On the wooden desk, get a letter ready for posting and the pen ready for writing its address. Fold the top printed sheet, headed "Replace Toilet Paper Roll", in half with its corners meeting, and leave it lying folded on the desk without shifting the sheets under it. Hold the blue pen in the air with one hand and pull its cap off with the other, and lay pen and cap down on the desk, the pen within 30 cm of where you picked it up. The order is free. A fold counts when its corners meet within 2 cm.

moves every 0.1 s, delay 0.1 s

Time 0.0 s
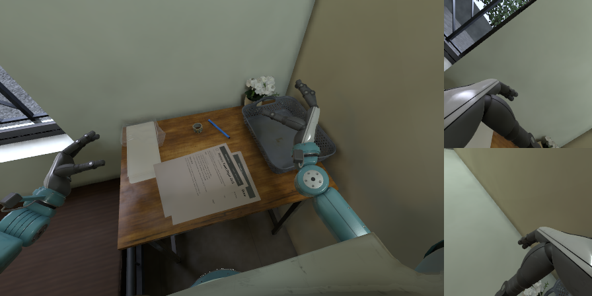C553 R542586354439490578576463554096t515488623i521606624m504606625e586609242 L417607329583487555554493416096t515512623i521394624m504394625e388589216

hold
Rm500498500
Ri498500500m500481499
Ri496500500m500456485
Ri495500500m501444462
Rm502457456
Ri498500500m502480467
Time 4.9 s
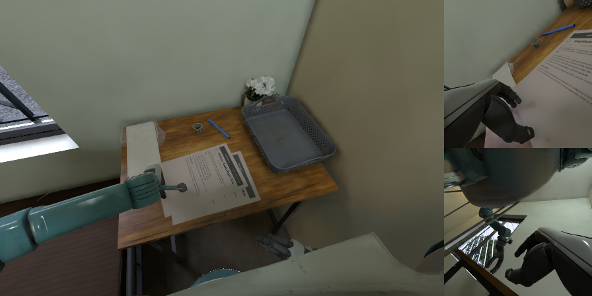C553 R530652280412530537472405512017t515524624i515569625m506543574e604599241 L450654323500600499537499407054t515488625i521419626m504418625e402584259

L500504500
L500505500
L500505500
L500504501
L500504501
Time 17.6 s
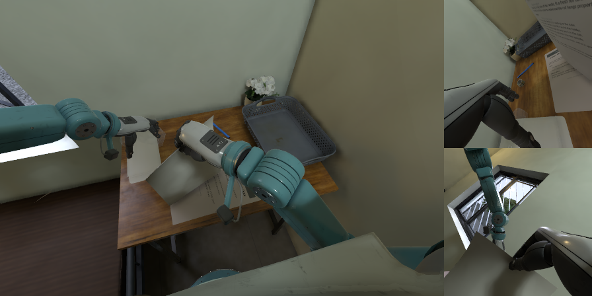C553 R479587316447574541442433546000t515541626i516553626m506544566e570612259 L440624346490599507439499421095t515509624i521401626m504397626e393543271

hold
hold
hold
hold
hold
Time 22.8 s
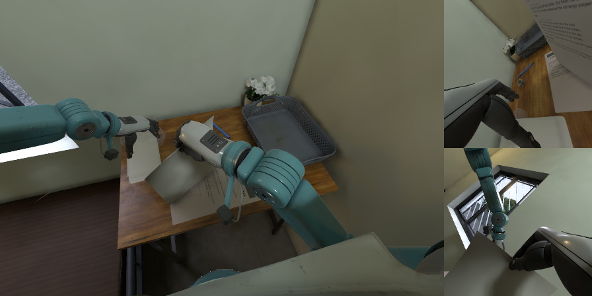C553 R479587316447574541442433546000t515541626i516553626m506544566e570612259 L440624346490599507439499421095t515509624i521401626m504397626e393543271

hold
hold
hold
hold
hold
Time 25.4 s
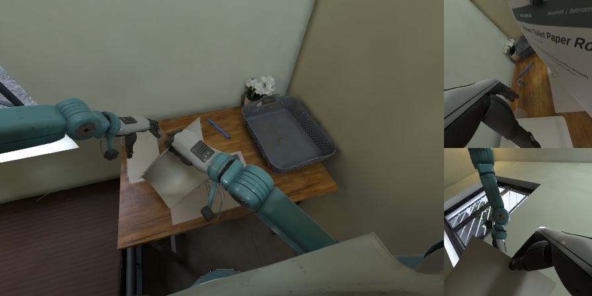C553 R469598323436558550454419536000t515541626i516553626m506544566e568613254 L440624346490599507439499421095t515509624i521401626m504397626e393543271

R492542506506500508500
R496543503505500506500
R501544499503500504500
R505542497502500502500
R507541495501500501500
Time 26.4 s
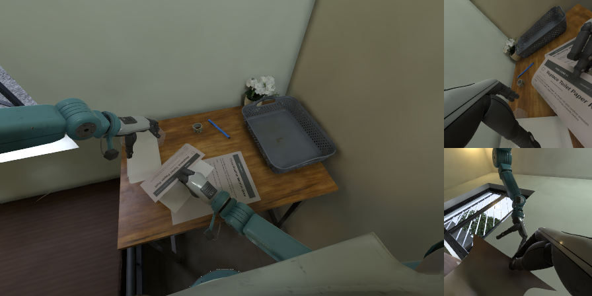C553 R469637324429544555465410527000t515541626i516553626m506544566e564613250 L440624346490599507439499421095t515509624i521401626m504397626e393543271

R503510497
hold
hold
hold
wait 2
R505504504497496496500 L511507496500499500500
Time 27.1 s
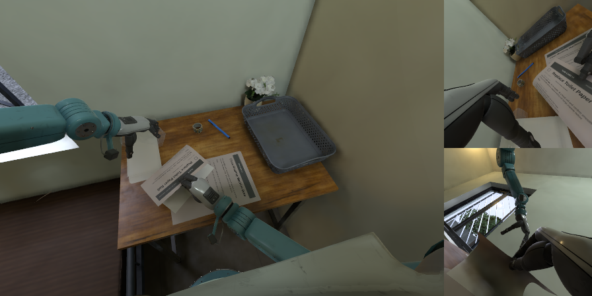C553 R471643322430546555464411528000t515541626i516553626m506544566e564613250 L440624346490599507439499421095t515509624i521401626m504397626e393543271

R510508508494493493500 L521514492500498499500
R513511510494493493500 L527518490500498499500
R510512507495494494500 L526518491500498500500
R506511504497495495500 L524516491500498500500
R504509503498497497500 L522513492500498499500
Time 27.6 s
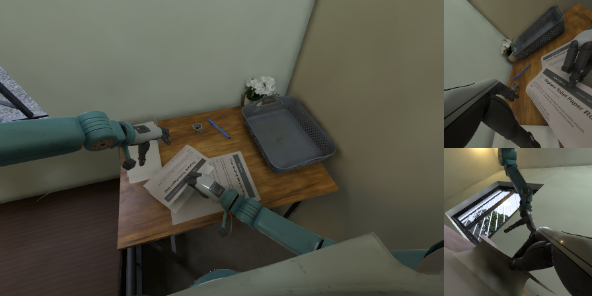C553 R474648324430556545453417530000t515541626i516553626m506544566e571612258 L449631342490599507441499419095t515509624i521401626m504397626e395549273

R502505502 L518511493
R500502500499499499500 L513509495500499500500
L507506497
R500500500
hold
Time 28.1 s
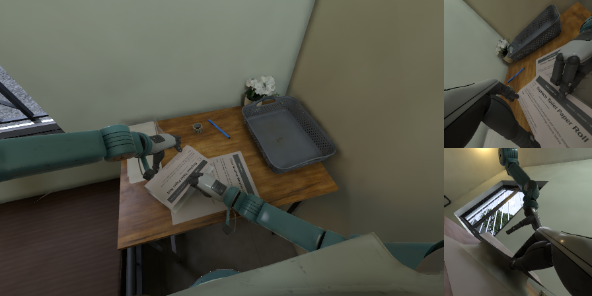C553 R476650325431559541449419531000t515541626i516553626m506544566e573611261 L457636339491599506443500418095t515509624i521401626m504397626e399555274

hold
L500508500
R501500501 L500517500
L500522500
R502500501 L499521500
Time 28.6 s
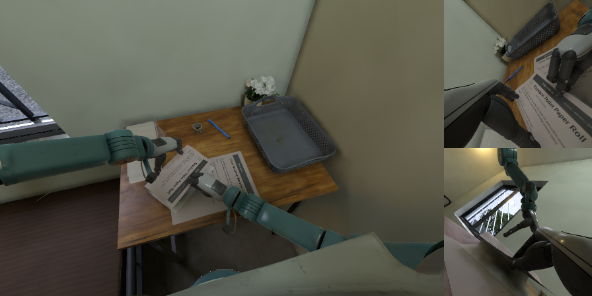C553 R476650325431559541449419531000t515541626i516553626m506544566e573611261 L457640339491599506443500418095t515509624i521401626m504397626e400558274

L498520501
L498520501
L495519503e507508501
R500500501 L492518506e507505502
L489515508501500500500e506503503
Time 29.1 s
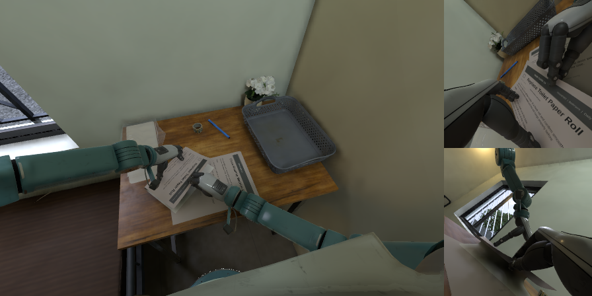C553 R476650326431559541449419531000t515541626i516553626m506544566e574611261 L456651340491599506443500418095t515509624i521401626m504397626e403564274

R500500500 L489512508e505502503
L491509507e505501502
L495507504e504502501
L497504501e502502500
hold
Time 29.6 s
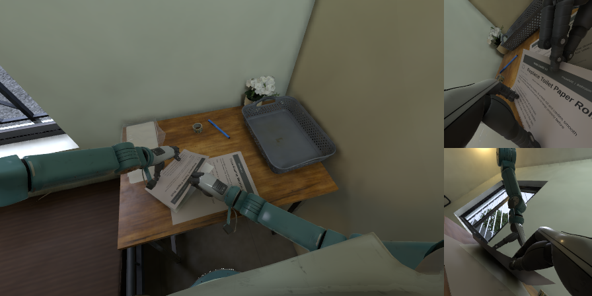C553 R476650326431559541449419531000t515541626i516553626m506544566e574611262 L452656343491599507443500418095t515509624i521401626m504397626e406565275

L499500501
hold
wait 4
L500501500
L500503500
L500504500
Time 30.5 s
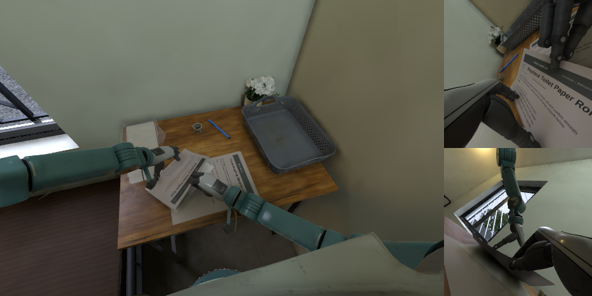C553 R476650326431559541449419531000t515541626i516553626m506544566e573611262 L451657344491599507443500418095t515509624i521401626m504397626e406565275

L500505500
L500505500i500495499
L500506499i501494498
Li501494498
L499505499t501501500i501494498
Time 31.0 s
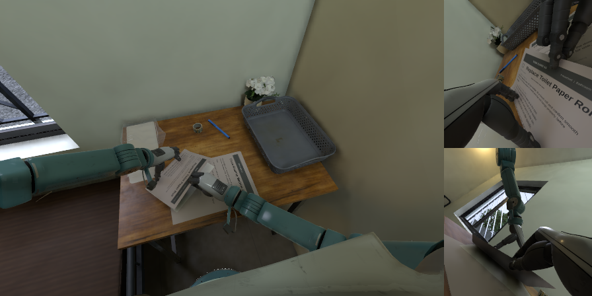C553 R476651326431559541449419531000t515541626i516553626m506544566e573611262 L452658344491599508442502418096t515509624i521400626m504397626e407567275

L499504499i501494498
hold
Li500499500
Li500502501
Li500503501
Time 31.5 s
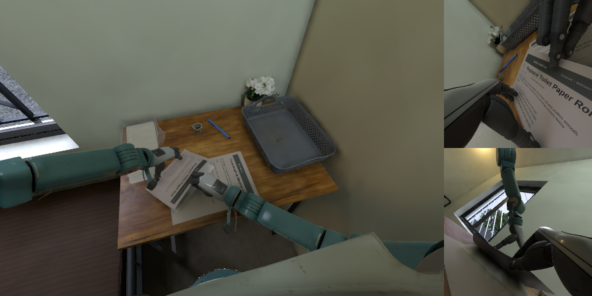C553 R476650326431559541449419531000t515541626i516553626m506544566e573611262 L452658344491599507443501418096t514509624i522394624m504397625e407566275

Lt502501500
Li500502501
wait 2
Li499502501
Rt501508497i501492497m500500501 L499502499m501499500
R501500500t501506498i501494498m500500504 L499500499t502502500
R505500497t501497498i500502499m500500506 L499495499
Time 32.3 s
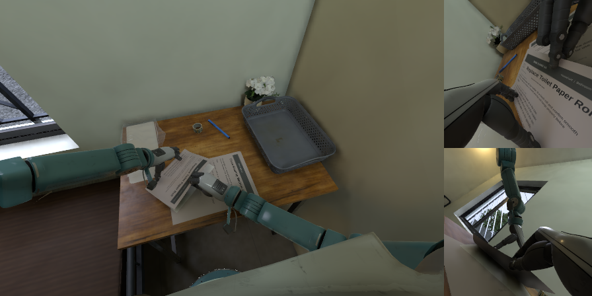C553 R476650326431559541449419531000t515541626i516553626m506544566e573611262 L452658344491599507442501418096t515509624i521397625m504397626e407566275

R510500493t501490499i499509500m500500506 L499489500i500501500
R516499489t501485498i499515499m500500505 L500480500t499499500i500499500m499500500
R519498486m500500502 L500473500t499497501i501499500m499502500
R520496485t499493500i499507500 L500465500t499499500i501496499m499500500
R519494486t500498500 L500463500
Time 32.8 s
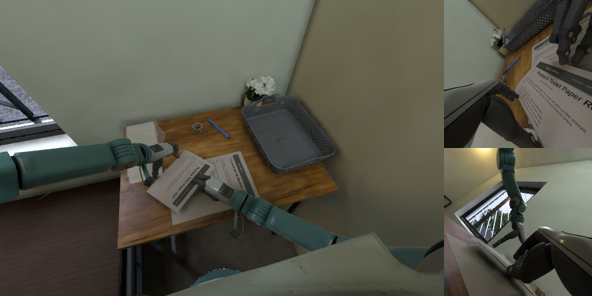C553 R482650322431559541449419531010t516529624i516565625m507544574e579610258 L451650343491599507443500418096t516510624i521400626m504397625e403562275

R513495491i500499500 L500475500
Rt500501500i500499500 L501490500
L500499500
hold
hold
